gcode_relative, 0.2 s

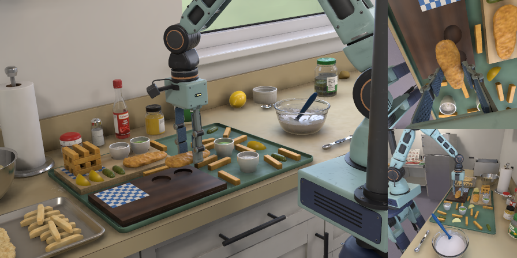R 433 215 80, 1 -1 -100, 99 10 1, 50. Base. Camera -625 803 541, 82 -47 -32, -51 -86 -6

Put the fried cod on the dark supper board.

G91 G1 X-35.2 Y19.1 Z-5.3 A0.3 B0.2 C-0.9 S47.6
